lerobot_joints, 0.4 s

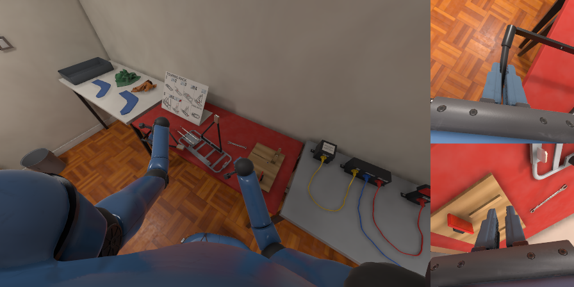R joints -27 3 113 -17 -91 66, 511 -73 103, 49 -8 -87, 62 73 28, 15. L joints 18 33 65 -32 -85 -113, 612 508 91, 4 57 -82, 100 -7 0, 10. Torso joints 645. Base. Camera 104 11 805, 61 10 -78, 17 -99 0
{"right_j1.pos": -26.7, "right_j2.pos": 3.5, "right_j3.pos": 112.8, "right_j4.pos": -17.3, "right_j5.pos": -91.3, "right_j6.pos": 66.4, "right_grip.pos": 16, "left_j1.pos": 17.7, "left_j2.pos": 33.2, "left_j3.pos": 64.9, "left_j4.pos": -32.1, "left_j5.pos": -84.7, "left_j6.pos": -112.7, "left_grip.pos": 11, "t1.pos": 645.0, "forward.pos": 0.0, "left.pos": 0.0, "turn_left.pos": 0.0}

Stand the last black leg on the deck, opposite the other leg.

{"right_j1.pos": -26.8, "right_j2.pos": 3.5, "right_j3.pos": 112.8, "right_j4.pos": -17.3, "right_j5.pos": -91.4, "right_j6.pos": 66.5, "right_grip.pos": 16, "left_j1.pos": 17.2, "left_j2.pos": 29.8, "left_j3.pos": 72.1, "left_j4.pos": -25.2, "left_j5.pos": -86.6, "left_j6.pos": -106.3, "left_grip.pos": 0, "t1.pos": 645.0, "forward.pos": -0.1, "left.pos": -0.5, "turn_left.pos": 0.0}
